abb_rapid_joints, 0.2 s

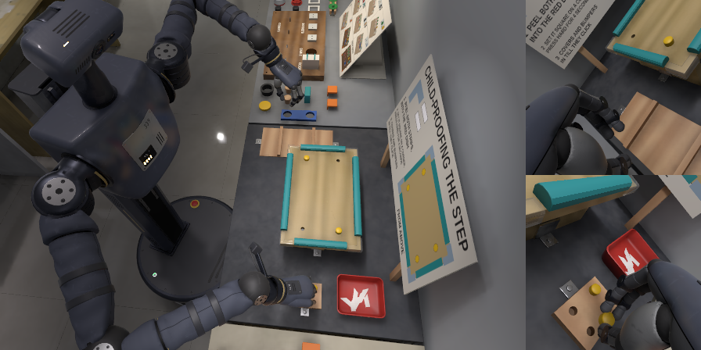R joints 67 45 -84 96 57 -46 24, 589 -153 72, 2 -1 -100, 83 55 1, 10, tips 15 34 124, 24 58 125, 6 58 125, -10 41 57, -21 40 52. L joints 82 112 -87 136 77 -49 19, 356 401 202, 0 0 -100, -99 16 0, 25, tips 15 -27 124, 24 -67 126, 6 -67 125, -10 -40 66, -22 -39 59. Torso joints 661. Base. Camera 646 -363 1035, -26 47 -85, 92 38 -7
T_ROB_R: MoveAbsJ [67.3,45.4,-84.1,95.8,56.9,-46.3,24.5], vmax, fine, tool0;
T_ROB_R: g_MoveTo 9.6;
T_ROB_R: Set_thumb [15.2,33.6,123.9];
T_ROB_R: Set_index [23.8,58.3,124.6];
T_ROB_R: Set_middle [6.0,58.0,124.6];
T_ROB_R: Set_ring [-9.8,41.0,57.0];
T_ROB_R: Set_little [-21.4,40.3,51.8];
T_ROB_L: MoveAbsJ [82.1,112.1,-87.4,135.8,77.2,-49.3,19.2], vmax, fine, tool0;
T_ROB_L: g_MoveTo 25.1;
T_ROB_L: Set_thumb [14.8,-27.0,124.2];
T_ROB_L: Set_index [23.9,-67.2,125.7];
T_ROB_L: Set_middle [6.4,-66.9,125.4];
T_ROB_L: Set_ring [-9.9,-40.3,66.3];
T_ROB_L: Set_little [-21.6,-39.2,59.0];
Set_torso [660.8];
Set_base [0.0,0.0,0.0];

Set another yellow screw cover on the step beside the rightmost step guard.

T_ROB_R: MoveAbsJ [73.0,43.7,-84.7,99.4,58.6,-49.1,19.6], vmax, fine, tool0;
T_ROB_R: g_MoveTo 0.5;
T_ROB_R: Set_thumb [16.2,46.6,119.9];
T_ROB_R: Set_index [22.8,53.3,122.6];
T_ROB_R: Set_middle [6.0,52.0,121.6];
T_ROB_R: Set_ring [-9.8,43.0,56.0];
T_ROB_R: Set_little [-21.2,40.9,51.5];
T_ROB_L: MoveAbsJ [82.0,112.1,-87.6,135.7,77.0,-49.0,19.2], vmax, fine, tool0;
T_ROB_L: g_MoveTo 24.9;
T_ROB_L: Set_thumb [15.1,-27.5,124.3];
T_ROB_L: Set_index [23.9,-66.8,125.6];
T_ROB_L: Set_middle [6.4,-66.2,125.3];
T_ROB_L: Set_ring [-9.9,-40.3,66.5];
T_ROB_L: Set_little [-21.4,-39.2,59.0];
Set_torso [661.9];
